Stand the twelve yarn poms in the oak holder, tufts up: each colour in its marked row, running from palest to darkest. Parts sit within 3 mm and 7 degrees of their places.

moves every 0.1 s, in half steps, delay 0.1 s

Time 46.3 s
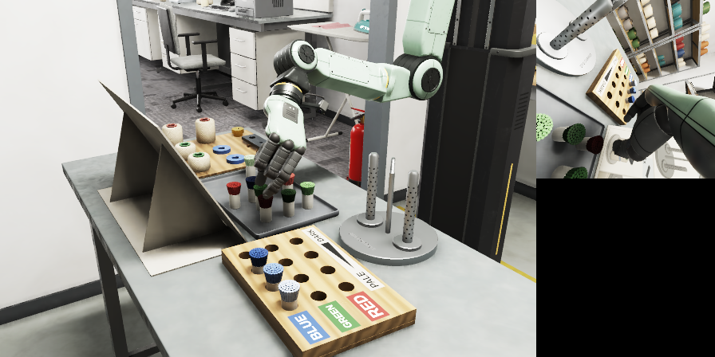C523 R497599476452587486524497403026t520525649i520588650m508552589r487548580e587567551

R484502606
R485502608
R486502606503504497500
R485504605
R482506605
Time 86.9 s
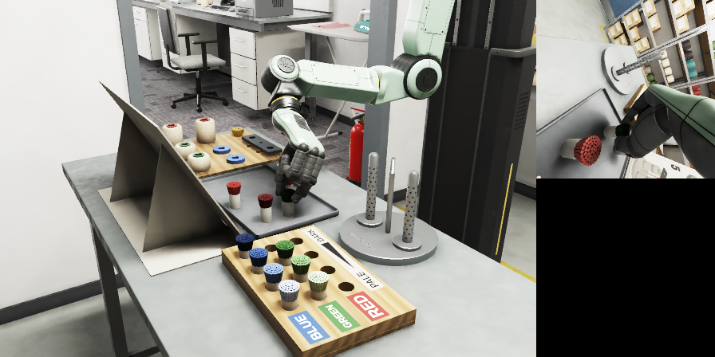C523 R510611489466588468564497424014t519532649i520577651m508553590r487548579e587567555

Rt501509498i502490497m500499496r500500496
R500498500t501512497i502489497
R500492500m500500496r500500496
R500480500t501512497i501488497m500500496r500500497
R499466496m500500496r500500497
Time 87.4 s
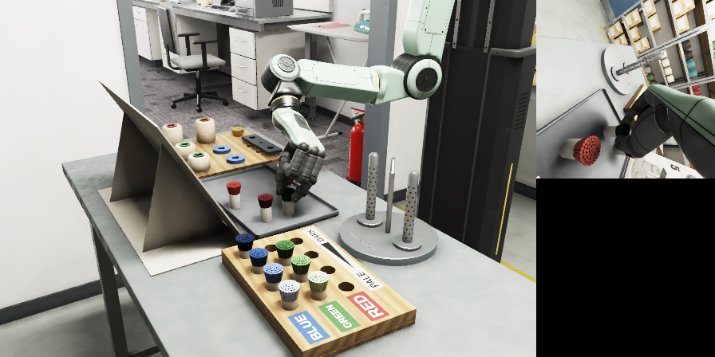C523 R510610489466588468564497424012t519533649i521576650m508552585r487548575e587567554

R495456476500498500500m500500496r500501497
R491454455500494500500
R485458432500486500500m500500496r500501497
R480466417500480500500
R477474408500478500500m500501497r500501497
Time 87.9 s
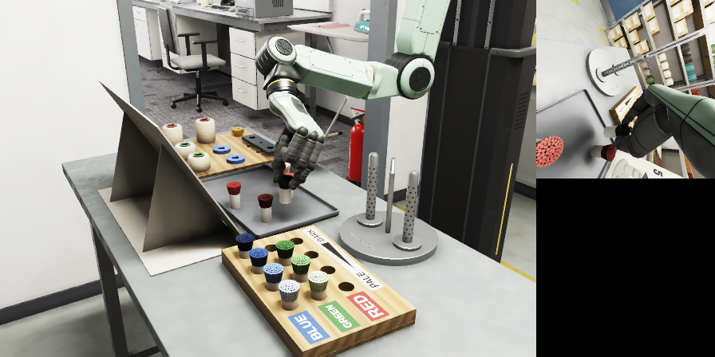C523 R508600480467588466568498427012t519533649i521576650m508553579r487550570e580566550

R479484407500478500500
R479492407499478499500
R481502410499480499500m500501499r500501499
R483514420499486501500
R485526438499492501500
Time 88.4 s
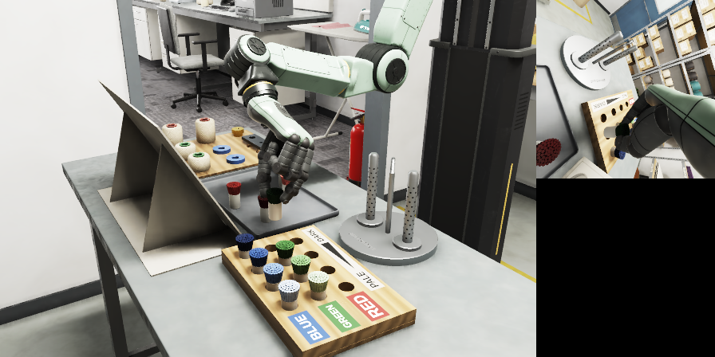C523 R503596454475589461582497443012t519533649i521576650m508554576r487551567e561557535

R492530465
R498526487
R500516500
R500506503
hold
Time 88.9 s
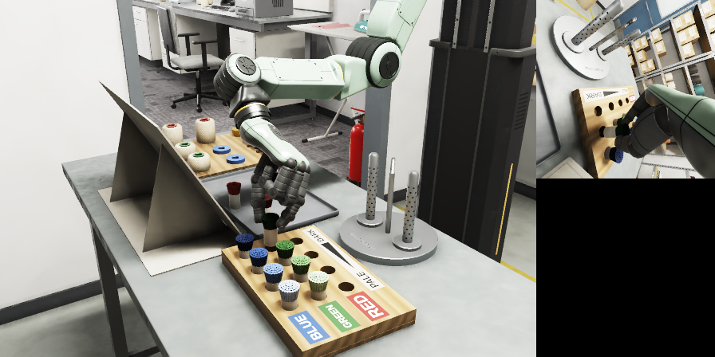C523 R501602444476588460584498446013t519533649i521576650m508554576r487551567e557554529

hold
hold
R501502501
R501506504
R501510504
R501510501
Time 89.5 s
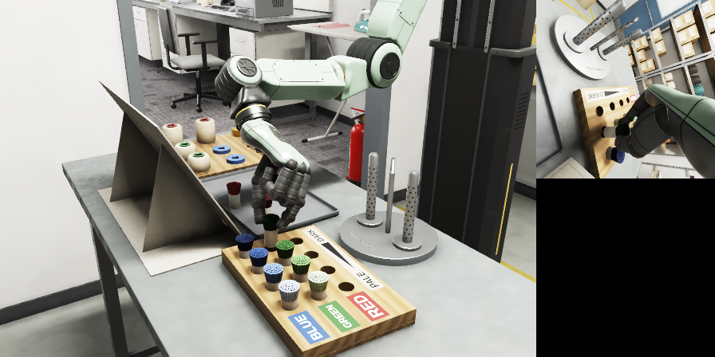C523 R501603445476588460584498445013t519533649i521576650m508554576r487551567e557554529

R500510500
R500512500
R500510500
R500510500
R500510500
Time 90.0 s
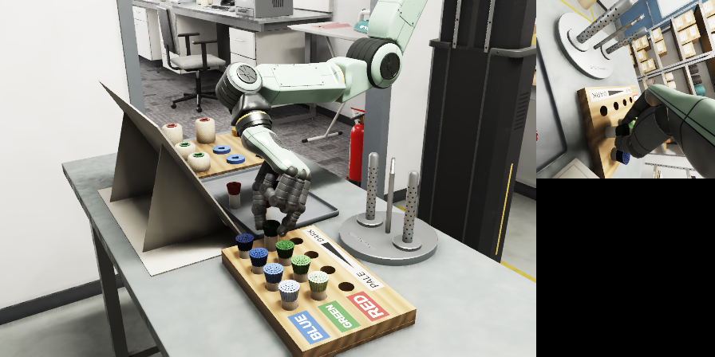C523 R501606445476588460584498445013t519533649i521576650m508554576r487551567e557554530

R500512500
R500510500
R500510500
R500508500
hold
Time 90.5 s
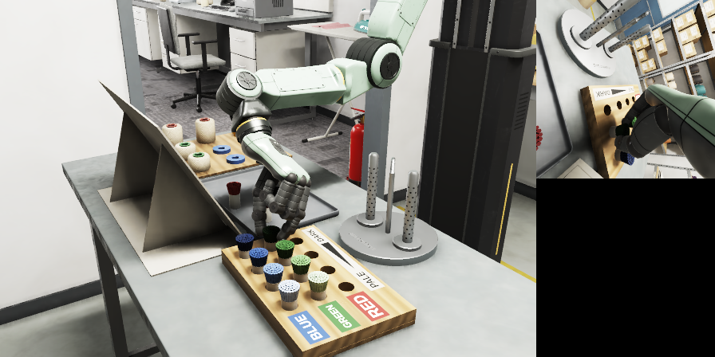C523 R501609445476588459584498446013t519533649i521576650m508554576r487551567e557554530

hold
Rt502510498i501491498
R500500500t501504499i501496499
Rt500499500i500500499
Ri500501500
Rt500499500
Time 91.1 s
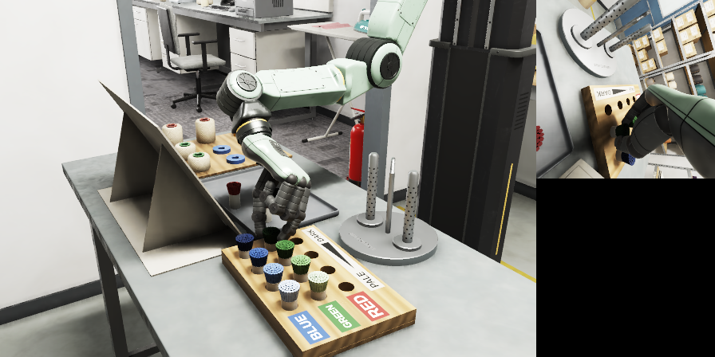C523 R501610445476588459584498445014t519533649i521576650m508554576r487551567e557554530

R500498500i500501500
R500494500t500497500i500502500
R500490500t500494500i499507500m500500502r500499503
R501480501t501492500i499510500m500498508r500497507
R500470506t501495500i499507500m500498509r500498509
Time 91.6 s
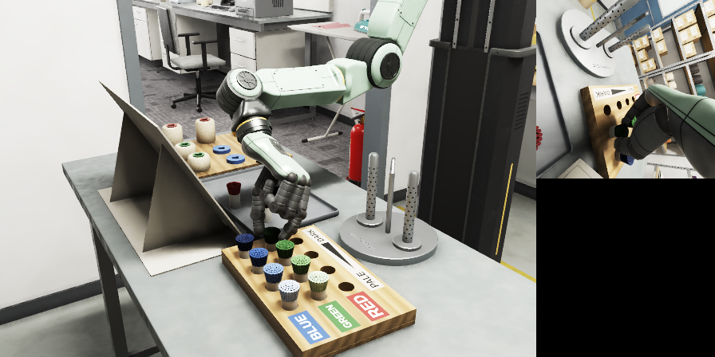C523 R501609445476588460584498445020t519529649i520581650m508554576r487551568e557554530

R502472524t500499500m500499509r500499507
R504478545m499500506r500500505
R508484569500506500500m499500503r500500503
R509486586500514500500m500500502r500500502
R512488595500520500500
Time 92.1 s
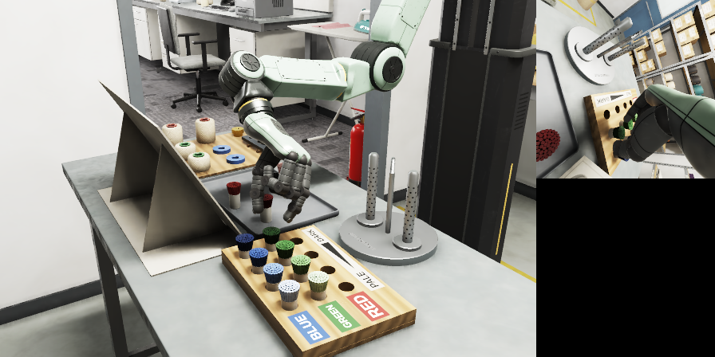C523 R502602455475588460583498444026t519525649i520588650m508552588r487549578e561558536

R512492597501524499500
R512496597501528499500
R510496596501528499500
R510498596501528499500
R510500596501530499500
